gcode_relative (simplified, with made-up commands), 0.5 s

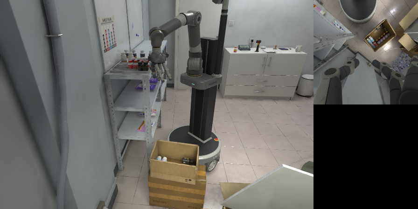R 556 96 1137, 2 0 -100, 8 100 0, 37, tips 0 -31 176, 30 124 157, 0 29 179, -30 125 157. Base. Camera 1325 1140 1577, -53 -72 -46, -80 60 -3

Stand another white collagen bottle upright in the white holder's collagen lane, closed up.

G91 G1 X2.1 Y60.6 Z-128.8 A0.8 B1.0 C12.3 S36.2
M100 (thumb) 0.0 1.1 0.0
